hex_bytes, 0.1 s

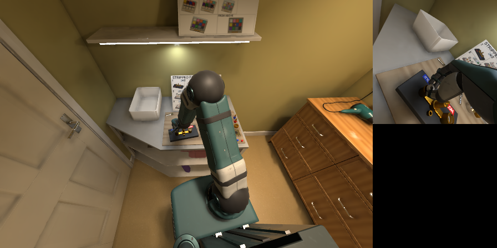R -72 733 526, 1 100 0, -42 0 91, 12, tips 15 32 124, 24 59 125, 7 59 125. Base. Head -12 52. Camera 821, 0 78 62, 100 0 0

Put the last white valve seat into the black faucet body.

8028028118087EF7D8FFF800800800800800800800800800800800800800800
